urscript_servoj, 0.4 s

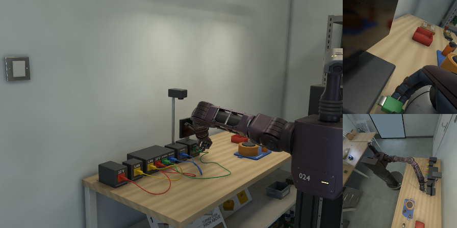R joints -36 100 -111 65 -130 -26 56, -184 -721 45, 3 -34 -94, -100 -5 -2, 16, tips 11 23 105, 19 51 106, 5 52 105, -8 36 47, -18 35 43. Torso joints 573. Base. Camera 1111 382 574, -69 -70 -20, -71 70 1
servoj([-0.6237, 1.7461, -1.9354, 1.1288, -2.2715, -0.4490, 0.9750])
rq_move(204)
set_thumb([0.011, 0.023, 0.105])
set_index([0.019, 0.051, 0.106])
set_middle([0.005, 0.052, 0.105])
set_ring([-0.008, 0.036, 0.047])
set_little([-0.018, 0.035, 0.043])
set_torso([0.573])
set_base([0.000, 0.000, 0.0000])

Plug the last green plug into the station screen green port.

servoj([-0.6411, 1.7385, -1.9204, 1.0996, -2.2974, -0.4619, 1.0114])
rq_move(254)
set_thumb([0.021, 0.072, 0.069])
set_index([0.015, 0.022, 0.089])
set_middle([0.004, 0.027, 0.089])
set_ring([-0.008, 0.035, 0.048])
set_little([-0.018, 0.035, 0.044])
set_base([0.000, 0.000, 0.0002])
